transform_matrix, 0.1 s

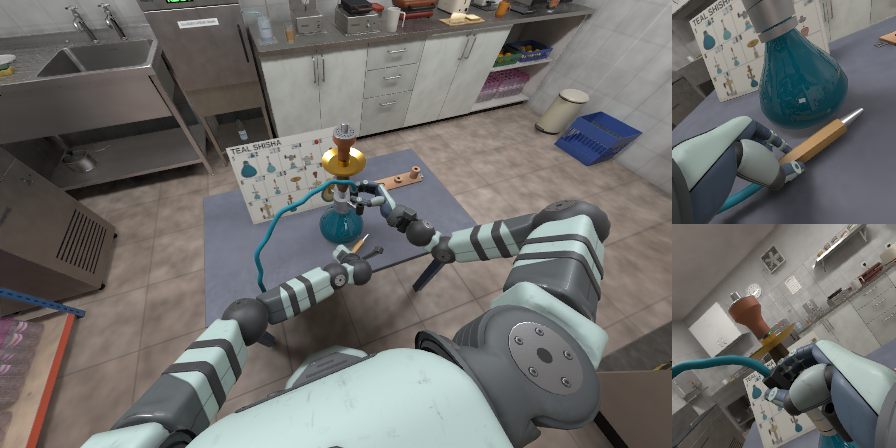R 502 -212 1007, 41 91 5, 90 -41 13, 16, tips 12 23 104, 20 52 105, 3 52 105, -11 53 102. L 452 -189 738, 20 -36 -91, -88 -48 0, 8, tips 16 -23 104, 13 -50 105, 6 -38 53, -8 -36 47. Base. Head -19 55. Camera 122 -27 1459, 54 -19 -82, -33 -95 0
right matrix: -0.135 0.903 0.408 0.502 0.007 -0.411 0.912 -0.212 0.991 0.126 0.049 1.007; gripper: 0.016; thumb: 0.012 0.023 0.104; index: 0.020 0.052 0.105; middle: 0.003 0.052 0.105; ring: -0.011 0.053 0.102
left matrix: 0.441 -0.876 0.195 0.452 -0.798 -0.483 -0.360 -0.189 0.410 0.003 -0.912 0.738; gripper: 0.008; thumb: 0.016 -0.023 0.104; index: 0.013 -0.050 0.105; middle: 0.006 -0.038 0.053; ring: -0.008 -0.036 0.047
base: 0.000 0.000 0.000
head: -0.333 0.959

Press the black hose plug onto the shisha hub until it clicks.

right matrix: -0.161 0.892 0.422 0.512 -0.092 -0.439 0.894 -0.239 0.983 0.105 0.153 1.005; gripper: 0.001; thumb: 0.015 0.059 0.087; index: 0.017 0.034 0.097; middle: 0.004 0.040 0.099; ring: -0.010 0.047 0.100
left matrix: 0.441 -0.876 0.196 0.452 -0.798 -0.483 -0.360 -0.188 0.410 0.003 -0.912 0.738; gripper: 0.000; thumb: 0.020 -0.060 0.084; index: 0.020 -0.017 0.085; ring: -0.008 -0.036 0.046
